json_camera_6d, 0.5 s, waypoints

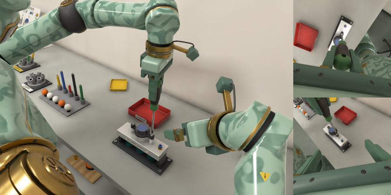R 106 76 504, -27 13 95, 95 -14 29, 110. L 25 -13 602, -5 82 57, -41 50 -76, 32. Base. Camera 614, 5 -82 -57
{"right": {"position": [0.106, 0.076, 0.504], "rotation": [-0.169, -0.982, 0.082, 0.948, -0.139, 0.285], "gripper": 0.110}, "left": {"position": [0.025, -0.013, 0.602], "rotation": [0.909, 0.274, -0.315, -0.414, 0.505, -0.757], "gripper": 0.032}, "base": [0.000, 0.000, 0.000]}

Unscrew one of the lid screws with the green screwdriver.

{"right": {"position": [0.106, 0.076, 0.504], "rotation": [-0.169, -0.982, 0.083, 0.948, -0.139, 0.285], "gripper": 0.110}, "left": {"position": [0.027, -0.014, 0.603], "rotation": [0.035, 0.573, -0.819, -0.998, -0.016, -0.055], "gripper": 0.000}, "base": [0.000, 0.000, 0.000]}
